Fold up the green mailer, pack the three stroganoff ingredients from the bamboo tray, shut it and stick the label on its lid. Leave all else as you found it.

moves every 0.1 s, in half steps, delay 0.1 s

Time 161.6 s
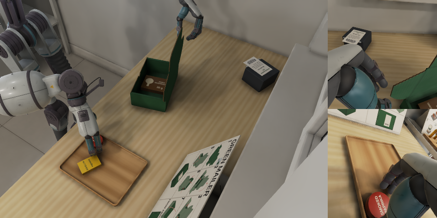C551 R432726395501600499531499405066t521515653i530602655m506601655e311669391 L522688513469583454407485534025t522464653i529420655m506419654e437654631

Rt500505500i500494500m500494500
Rt500509500i500491500m500490500
Rt500511500i500489500m500489500
Rt500510500i500490500m500495500
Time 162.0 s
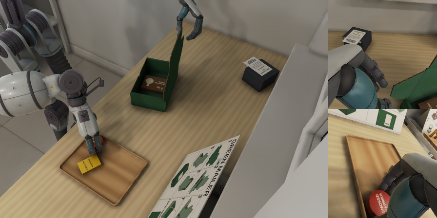C551 R432727395501600500531499405050t521522653i530594655m506592655e311669391 L522688513469583454407485534025t522464653i529420655m506419654e437654631

Rt500497500i500500499m500495500
Rt500502499i500498499m500499499
Rt501507499i500495499m500498499
Rt501513498i500493499
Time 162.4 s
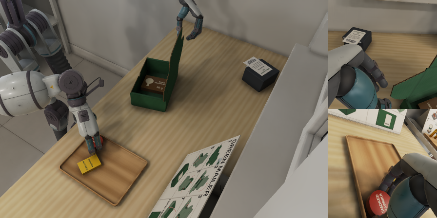C551 R432726395501600500531500405050t521521653i530593654m506590654e311669391 L522688513469583454407485534025t522464653i529420655m506419654e437654631

Rm500498499
Ri500492499m500496499
hold
hold
R500454500
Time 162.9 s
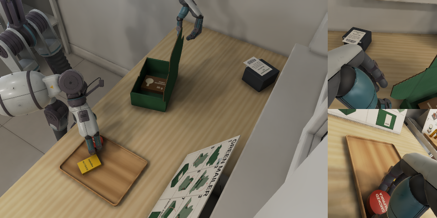C551 R432726395501600500531499405048t521523653i530592654m506590654e311669391 L522688513469583454407485534025t522464653i529420655m506419654e437654631

R501410502e509482476
R504384505500498500500e519478470
R510390513501492502500e527482473
R528406534501480502500e541488480 L500502500
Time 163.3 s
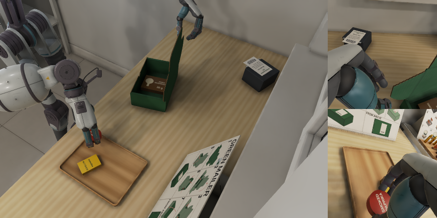C551 R433709396501600500532499405048t521523653i530592654m506590654e314666386 L522688513469583454407485534025t522464653i529420655m506419654e437654631

R548426555500468500500e555494487
R564456572498460501500e562502497
R572480580500454500500e564508502
R576492584500452500500e563508505
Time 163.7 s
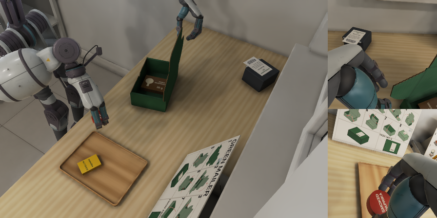C551 R443696408501600499554499416048t521523653i530592654m506590654e326666385 L522688513469583454407485534025t522464653i529420655m506419654e437654631

R575502585501450502500
R576500584502450499500
R575502585502450499500
R575504585502450499500e564502511
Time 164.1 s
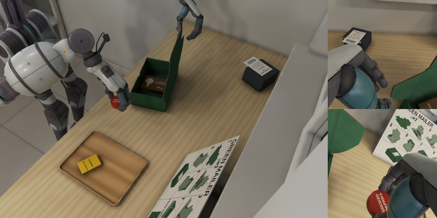C551 R458696426500600499580499440048t521523653i530592654m506590654e340668387 L522688513469583454407485534025t522464653i529420655m506419654e437654631

R576502584501452497500e568500511
R574510583502458499500e568504520
R572520584502466499500e568512531
R571532582502480499500e566520545
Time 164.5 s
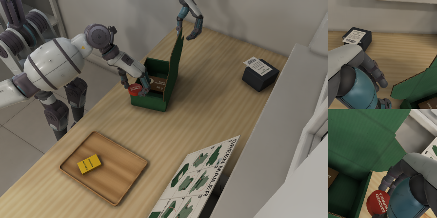C551 R473698443499600499595500468048t521523653i530592654m506590654e355668392 L522688513469583454407485534025t522464653i529420655m506419654e437654631

R562542576502490499500e556524554
R539532549e532518538
R514512518501500497500
hold
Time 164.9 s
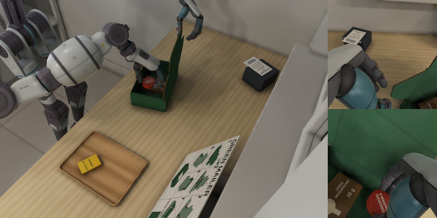C551 R484704456500600499597500475048t521523653i530592654m506590654e364672400 L522688513469583454407485534025t522464653i529420655m506419654e437654631

hold
hold
hold
R504540500
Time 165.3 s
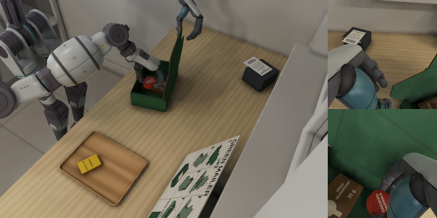C551 R484704456501600499597499475048t521523653i530592654m506590654e363672399 L522688513469583454407485534025t522464653i529420655m506419654e437654631

R506578499
R502600499
R502592499e482516514
R500570500
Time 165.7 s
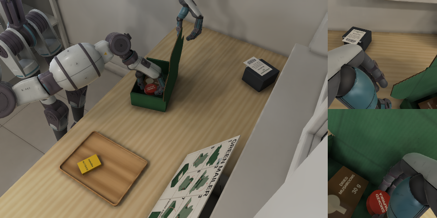C551 R485719456500600499597500475048t521523653i530592654m506590654e360675403 L522688513469583454407485534025t522464653i529420655m506419654e437654631

R500544500
R501520502
hold
hold
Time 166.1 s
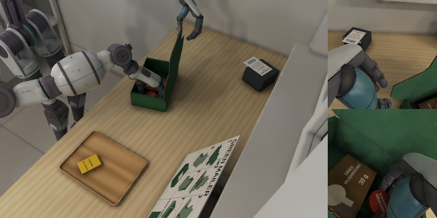C551 R485727456501600499597499475048t521523653i530592654m506590654e358676404 L522688513469583454407485534025t522464653i529420655m506419654e437654631

hold
Rt501508499i499494499m500498499
Rt500503500i500498500m500499500
Rt500499500i500501500m500501500
hold
Rt500499500i500501500m500501500
Rt500499500i500501500m500501500
Rt500497500i500503500m500503500
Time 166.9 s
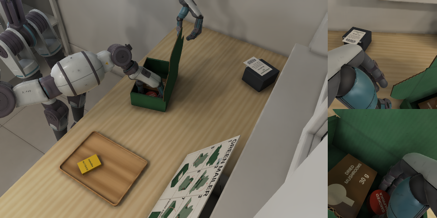C551 R485727456501600499597499475052t521521653i530594655m505591654e358676404 L522688513469583454407485534025t522464653i529420655m506419654e437654631

Rt500495500i500505500m500507500
Rt500496500
Rt500499500i500502500
hold
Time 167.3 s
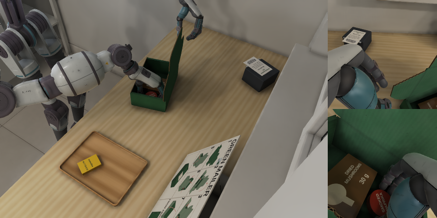C551 R485727456501600499597499475061t521517653i530599655m505598654e358676404 L522688513469583454407485534025t522464653i529420655m506419654e437654631

hold
R500450500
R499400498
R498372495e525472472
R487382490e520470467
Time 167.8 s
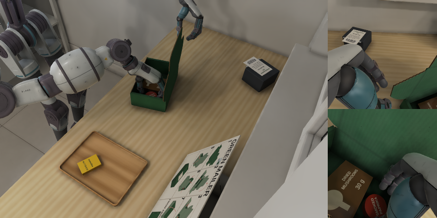C551 R485714455501600499597499475061t521517653i530599655m505598654e361674401 L522687513470583454407485534025t522464653i529420655m506419654e437654631

R463406461e488468453
R442434432501502502500t500499500i500501500m500502500e451468438
R428460409501510502500t500495500i500504500m500505500e425468434
R425476400500518500500t500493500i500506500m500507500e416470443
